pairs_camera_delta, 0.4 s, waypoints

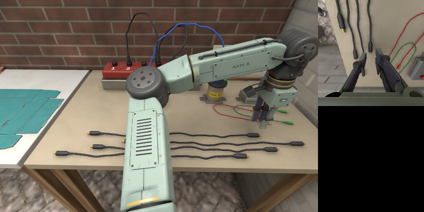R 345 49 523, 11 76 64, 2 -65 76, 24. Base. Camera 1308, 0 -76 -65

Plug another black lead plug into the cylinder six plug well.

position x=-8 y=+51 z=+41 rotation rx=+0.0 ry=+0.1 rz=+1.1 | base forward=+0 left=+0 turn_left=+0.0
